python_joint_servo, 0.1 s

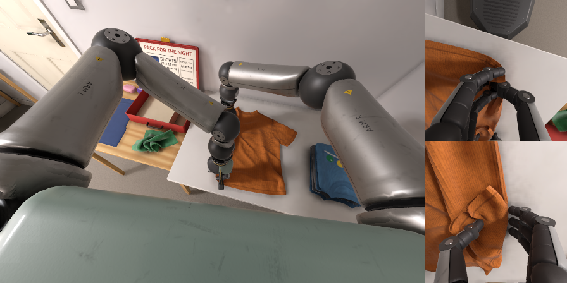R joints 88 0 -114 61 -68 10 75, 590 2 21, -1 0 -100, 20 98 0, 45, tips 0 -32 145, 23 30 147, 0 31 147, -23 30 147. L joints 94 7 -114 122 -67 -9 115, 327 6 44, 0 -1 -100, -6 100 -1, 0, tips 0 -1 141, 23 6 141, 0 -15 149, -23 4 142. Torso joints 740. Base. Camera 123 8 650, 50 6 -86, 12 -99 0
right.servo_j([1.537, -0.007, -1.983, 1.060, -1.189, 0.175, 1.307])
right.gripper.move(0.045)
right.move_thumb(0.000, -0.032, 0.145)
right.move_index(0.023, 0.030, 0.147)
right.move_middle(0.000, 0.031, 0.147)
right.move_ring(-0.023, 0.030, 0.147)
left.servo_j([1.635, 0.126, -1.987, 2.124, -1.177, -0.159, 2.011])
left.gripper.move(0.000)
left.move_thumb(0.000, -0.001, 0.141)
left.move_index(0.023, 0.006, 0.141)
left.move_middle(0.000, -0.015, 0.149)
left.move_ring(-0.023, 0.004, 0.142)
torso.move(0.740)
base.move(0.000, 0.000, 0.000)

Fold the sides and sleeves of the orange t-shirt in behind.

right.servo_j([1.532, -0.008, -1.985, 1.055, -1.186, 0.174, 1.303])
right.move_middle(0.000, 0.030, 0.147)
left.servo_j([1.635, 0.126, -1.987, 2.123, -1.177, -0.158, 2.010])
left.move_thumb(0.000, -0.013, 0.134)
left.move_middle(0.000, 0.007, 0.140)
left.move_ring(-0.023, 0.005, 0.141)
